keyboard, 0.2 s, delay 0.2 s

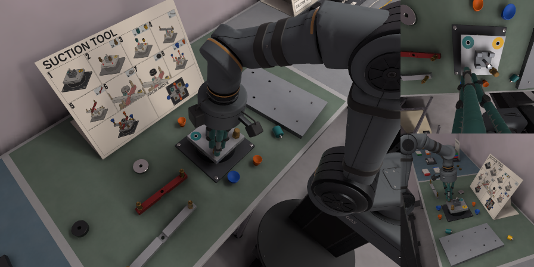R 46 586 371, 0 100 0, 2 0 100, 15. Camera 675, 0 82 58, 100 0 0

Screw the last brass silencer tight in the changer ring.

> e24 x6
